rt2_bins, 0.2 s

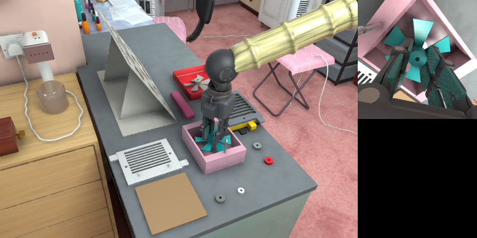R 721 -165 70, 0 1 -100, -99 -13 0, 25. Base. Camera 331 394 705, 52 -55 -65, -71 -70 2

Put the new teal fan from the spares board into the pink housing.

0 128 128 116 128 128 128 254 128 128 128
